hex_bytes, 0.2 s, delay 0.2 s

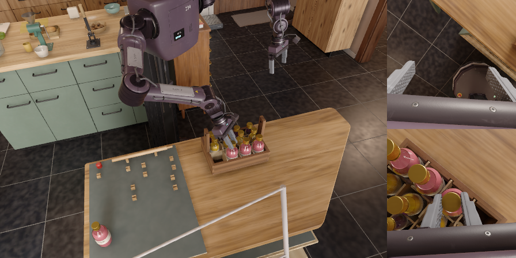R 130 928 817, 42 87 -25, -51 0 -86, 27. L 387 787 1203, 13 99 -11, -67 0 -75, 110. Base. Camera 1070, -3 71 70, 100 5 0

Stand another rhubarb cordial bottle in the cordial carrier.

8008008008008008009DF800800800800800800000800800800
